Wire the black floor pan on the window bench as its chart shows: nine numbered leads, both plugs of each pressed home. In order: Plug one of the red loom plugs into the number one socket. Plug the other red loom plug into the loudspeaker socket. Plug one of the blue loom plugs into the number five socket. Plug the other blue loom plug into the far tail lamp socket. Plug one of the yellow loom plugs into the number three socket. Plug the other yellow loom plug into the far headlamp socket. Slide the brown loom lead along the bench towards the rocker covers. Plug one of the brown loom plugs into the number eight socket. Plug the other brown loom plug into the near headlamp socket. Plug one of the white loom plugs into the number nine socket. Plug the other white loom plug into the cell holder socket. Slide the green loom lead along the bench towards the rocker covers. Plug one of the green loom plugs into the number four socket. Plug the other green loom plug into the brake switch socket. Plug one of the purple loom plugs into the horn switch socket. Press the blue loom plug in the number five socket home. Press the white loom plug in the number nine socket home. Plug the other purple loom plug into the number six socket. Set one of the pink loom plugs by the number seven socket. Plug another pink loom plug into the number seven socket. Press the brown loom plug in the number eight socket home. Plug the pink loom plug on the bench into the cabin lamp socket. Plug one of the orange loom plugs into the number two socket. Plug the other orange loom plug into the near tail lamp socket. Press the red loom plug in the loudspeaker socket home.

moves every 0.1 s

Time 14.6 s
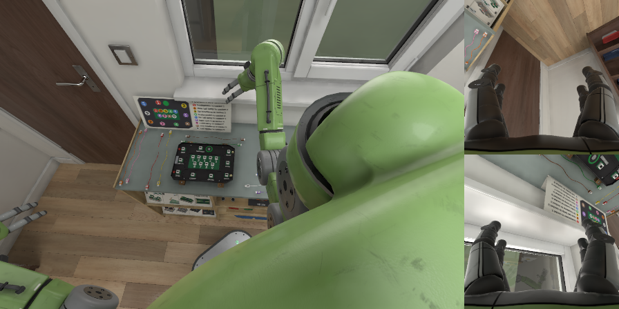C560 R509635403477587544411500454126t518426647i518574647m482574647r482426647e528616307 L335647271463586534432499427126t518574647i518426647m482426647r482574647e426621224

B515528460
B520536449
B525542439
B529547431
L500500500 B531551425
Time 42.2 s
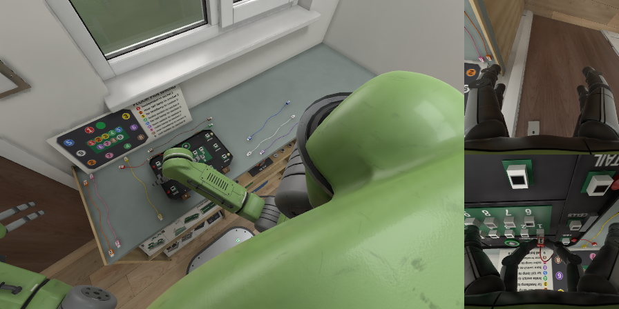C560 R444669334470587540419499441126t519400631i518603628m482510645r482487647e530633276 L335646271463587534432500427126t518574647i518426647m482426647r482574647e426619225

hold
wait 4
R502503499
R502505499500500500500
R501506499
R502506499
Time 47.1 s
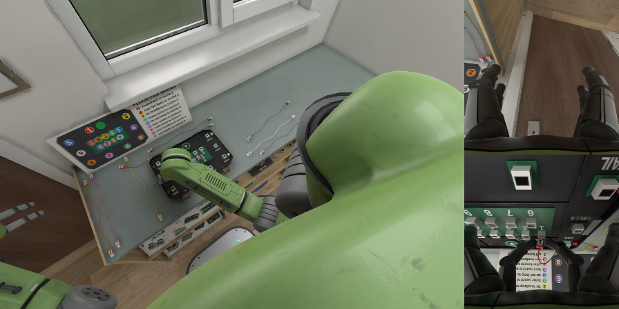C560 R444670334473587541420503440126t519399630i518603628m482515647r482484647e529633276 L336646271463587534432500427126t518574647i518426647m482426647r482574647e426619225

Rt499500500
hold
R501498500t500502501
R501496500t500501501
R502493500499500501500
R502492500498500502500
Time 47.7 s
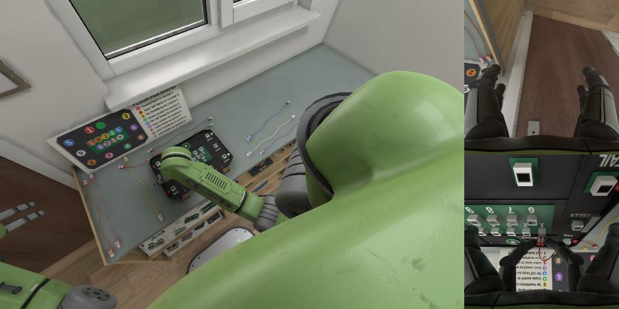C560 R444668334472587540420502440126t518400630i518603628m482515647r482484647e529633277 L336646271463587534432500427126t518574647i518426647m482426647r482574647e427619225

R502493500t500499499
R502495500499501501500t500499499
R501497499500501501500
R501498499500500501500
hold
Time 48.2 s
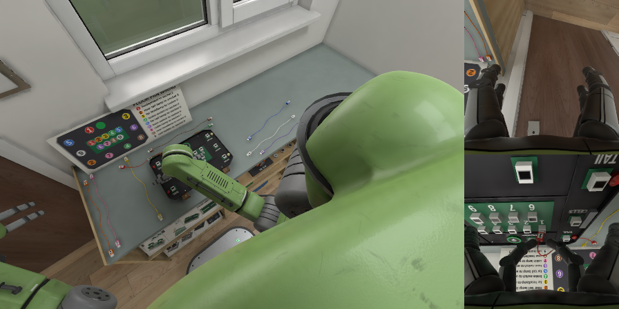C560 R445666334471587539420500440126t518399629i518603628m482515647r482484647e530633276 L336646271463587534432500427126t518574647i518426647m482426647r482574647e426619225

hold
Rt500499500m500498500r500502500
Rm500488497r500513497
hold
Rm500490497r500512497
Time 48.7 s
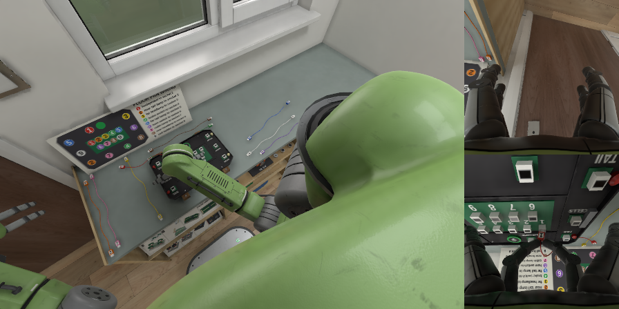C560 R445666334471587539420500440126t518397629i518603628m482508645r482491646e530633276 L335646271463587534432500427126t518574647i518426647m482426647r482574647e426619225

Rm500489496r500514495
Rm500486493r500516493
Rm500484492r500516492
hold
hold
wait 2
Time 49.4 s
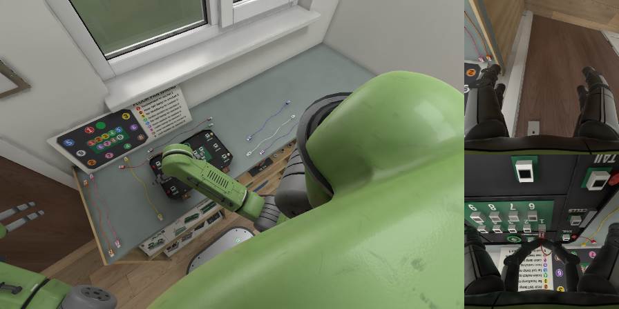C560 R445666334470587539420500440126t518398629i518603628m482507645r482491646e529633276 L335646271463587534432500427126t518574647i518426647m482426647r482574647e426619225

R500502500
R500502499
R500502499
R500502499
hold
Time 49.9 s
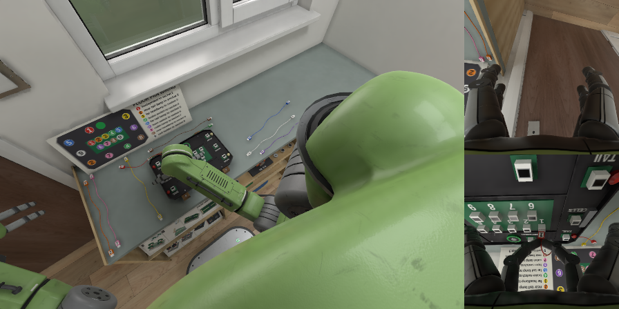C560 R444666334471587540420500440126t518398629i518603628m482507645r482491646e529633277 L335646271463587534432500427126t518574647i518426647m482426647r482574647e426619225

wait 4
R500502499
R499502498
hold
R499502498t500500499m500493496r500512494
Rm500491494r500516492
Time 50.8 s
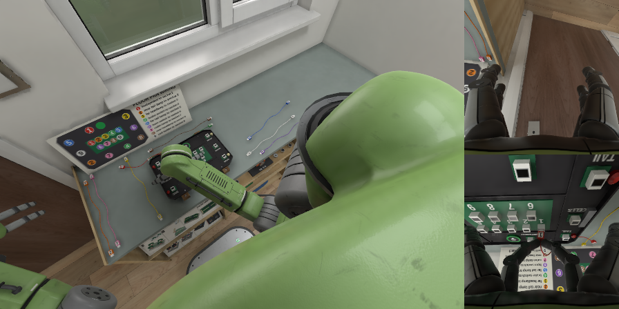C560 R444666334471587540420500440126t518398629i518603628m482506645r482490646e529633277 L335646271463587534432500427126t518574647i518426647m482426647r482574647e426619225

Rt500499499m500488493
Rt500498498m500486492
Rt500498499m500484491r500516492
hold
hold
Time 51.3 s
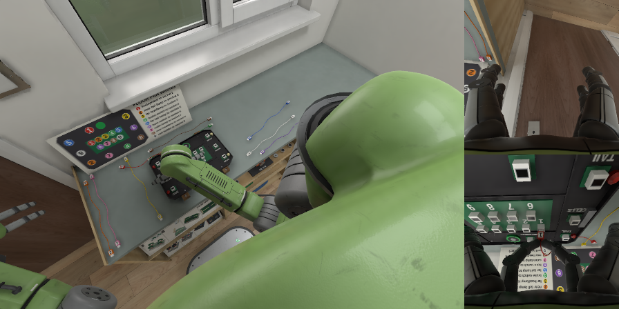C560 R444666334471587540420500440126t518395627i518603628m482506644r482490645e529633277 L335646271463587534432500427126t518574647i518426647m482426647r482574647e426619225

hold
R500503499500500500500
R501505499
R501507499
R501509499
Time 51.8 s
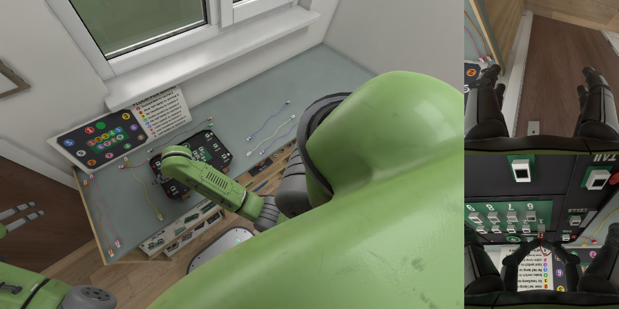C560 R444666334471586541419500441126t518396628i518603628m482505644r482489645e529633277 L335646272463587534432500427126t518574647i518426647m482426647r482574647e426619226

R500511498
R500511498t500502501m500495499r500513496
R501511498m500492498
R501510499m500489497
Rt500502501
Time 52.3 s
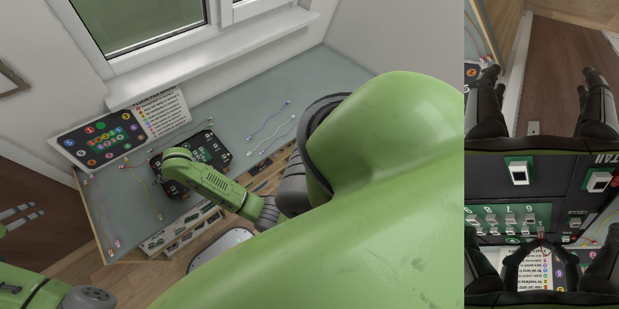C560 R443668335470586541419500441126t518398629i518603628m482506645r482490645e529633277 L335646272463587534432500427126t518574647i518426647m482426647r482574647e426619226

Rt500501501m500486494
Rt500499500m500484492
hold
hold
R501507499
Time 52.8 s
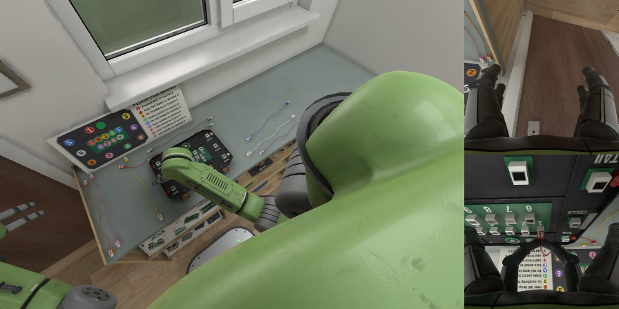C560 R443667334470586541419500441126t518397629i518603628m482506645r482490646e529633277 L335646272463587534432500427126t518574647i518426647m482426647r482574647e426619226

R501504500
R501501500
R501498500
hold
Rm500495496
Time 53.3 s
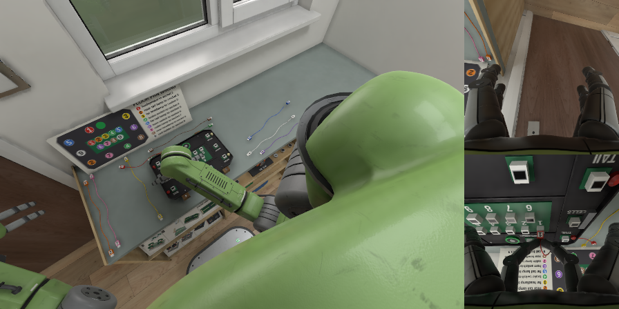C560 R444667334471587540420500441126t518397629i518603628m482505645r482490646e529633277 L335646271463587534432500427126t518574647i518426647m482426647r482574647e426619225

R501499500
Rm500494496
Rm500506499r500493500
Rm500508499r500492499
Rm500508499
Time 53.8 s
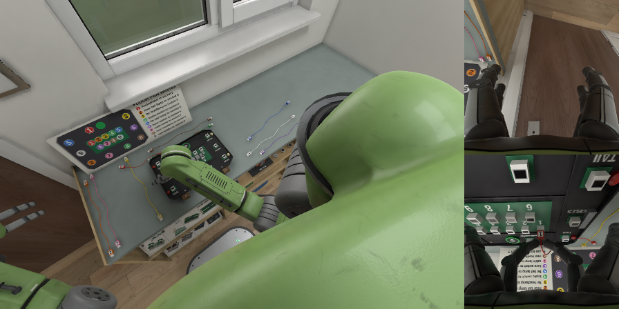C560 R444667334471587540420500441126t518397629i518603628m482512644r482487645e529633277 L335646271463587534432500427126t518574647i518426647m482426647r482574647e426619225

Rm500512502r500490500
Rr500492501
Rm500506502r500495501
Rr500498501
hold
Rt500501500
hold
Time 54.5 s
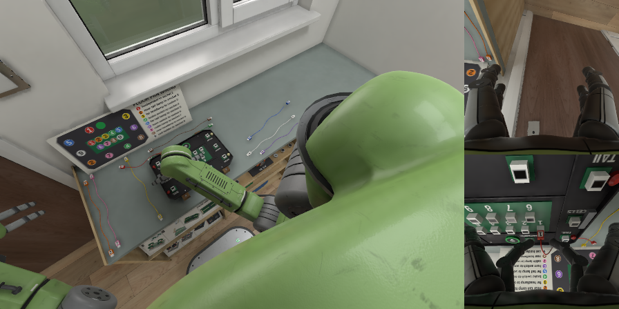C560 R444667334471587540420500440126t518397629i518603628m482521646r482478646e529633277 L336646271463587534432500427126t518574647i518426647m482426647r482574647e426619225

hold
R501491500t500501501
R501481500
R501462499t500501500
R501448499t500500499e486490507
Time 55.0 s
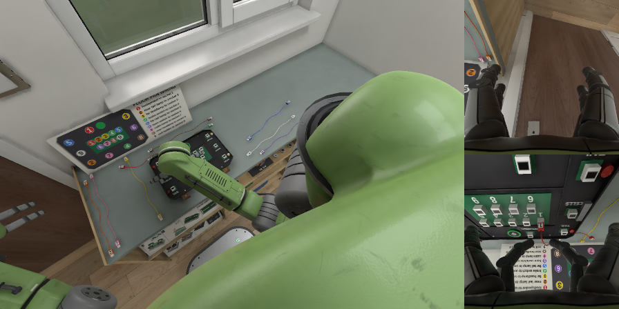C560 R444659334471587540420500441126t518399630i518603628m482521646r482478646e528631277 L335646271463587534432500427126t518574647i518426647m482426647r482574647e426619225

R501448499t500501500e483489508
R501460500500500500500t500502501
R500477500
hold
R501498500
